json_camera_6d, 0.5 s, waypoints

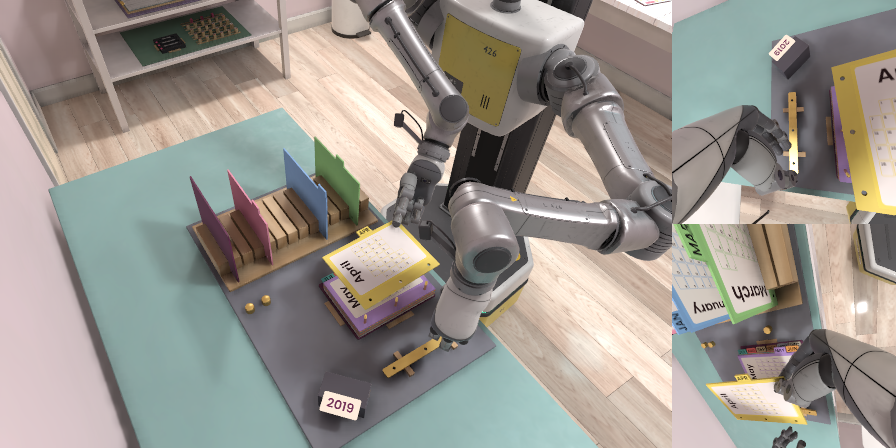R 120 -1 993, -36 77 -53, -9 53 84, 0, tips 18 45 133, 18 57 135, 7 49 67, -11 47 60. L 198 155 881, 24 18 95, 35 -93 9, 32, tips 15 -27 134, 25 -75 135, 7 -75 135, -11 -44 71. Base. Camera 853, 1 -67 -75
{"right": {"position": [0.120, -0.001, 0.993], "rotation": [-0.928, -0.353, 0.121, -0.093, 0.534, 0.841], "gripper": 0.000, "thumb": [0.018, 0.045, 0.133], "index": [0.018, 0.057, 0.135], "middle": [0.007, 0.049, 0.067], "ring": [-0.011, 0.047, 0.060]}, "left": {"position": [0.198, 0.155, 0.881], "rotation": [-0.907, -0.310, 0.285, 0.347, -0.933, 0.091], "gripper": 0.032, "thumb": [0.015, -0.027, 0.134], "index": [0.025, -0.075, 0.135], "middle": [0.007, -0.075, 0.135], "ring": [-0.011, -0.044, 0.071]}, "base": [0.000, 0.000, 0.000]}

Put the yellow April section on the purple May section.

{"right": {"position": [0.127, 0.021, 1.014], "rotation": [-0.912, -0.347, 0.219, -0.007, 0.548, 0.837], "gripper": 0.000, "thumb": [0.022, 0.083, 0.110], "index": [0.028, 0.013, 0.105], "middle": [0.007, 0.049, 0.068], "ring": [-0.011, 0.046, 0.060]}, "left": {"position": [0.198, 0.155, 0.881], "rotation": [-0.907, -0.310, 0.285, 0.347, -0.934, 0.090], "gripper": 0.032, "thumb": [0.014, -0.026, 0.134], "index": [0.025, -0.075, 0.135], "middle": [0.007, -0.075, 0.135], "ring": [-0.011, -0.044, 0.071]}, "base": [0.000, 0.000, 0.000]}
